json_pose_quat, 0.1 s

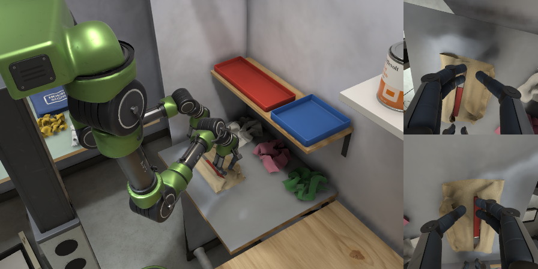R 491 -3 957, -5 1 -100, -100 -8 5, 16, tips 0 -17 145, 12 16 147, -12 16 146. L 490 193 957, -5 0 -100, 99 11 -5, 17, tips 0 18 145, 12 -16 146, -12 -16 146. Base. Camera -50 -884 1997, 35 68 -64, 86 -50 -7
{"right": {"position": [0.491, -0.003, 0.957], "rotation": [0.016, 0.733, -0.679, -0.022], "gripper": 0.016, "thumb": [0.000, -0.017, 0.145], "index": [0.012, 0.016, 0.147], "middle": [-0.012, 0.016, 0.146]}, "left": {"position": [0.490, 0.193, 0.957], "rotation": [0.018, -0.668, -0.744, 0.016], "gripper": 0.017, "thumb": [0.000, 0.018, 0.145], "index": [0.012, -0.016, 0.146], "middle": [-0.012, -0.016, 0.146]}, "base": [0.000, 0.000, 0.000]}

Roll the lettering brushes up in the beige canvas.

{"right": {"position": [0.496, -0.005, 0.967], "rotation": [0.005, 0.733, -0.680, -0.007], "thumb": [0.000, -0.018, 0.145], "middle": [-0.012, 0.016, 0.147]}, "left": {"position": [0.496, 0.192, 0.967], "rotation": [0.006, -0.668, -0.744, 0.005], "thumb": [0.000, 0.018, 0.146]}}
